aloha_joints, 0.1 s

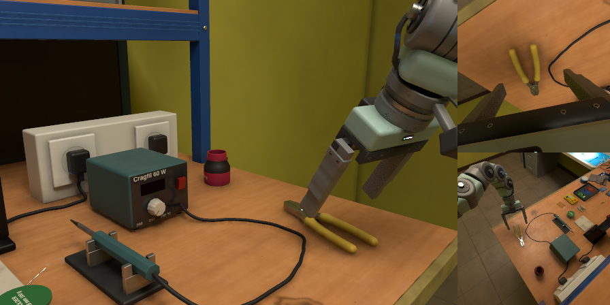R joints -37 1 34 22 47 -38 -45, 498 -128 68, -13 -49 -86, 97 -24 -1, 110. Torso joints 469. Base. Camera 982 120 269, -70 -67 -26, -69 72 0
[-0.647, 0.012, 0.588, 0.390, 0.816, -0.669, -0.778, 1.00, 0.469, 0.000, 0.000, 0.000]

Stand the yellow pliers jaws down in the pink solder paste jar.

[-0.667, 0.011, 0.593, 0.386, 0.837, -0.673, -0.725, 1.00, 0.468, 0.000, 0.000, 0.000]
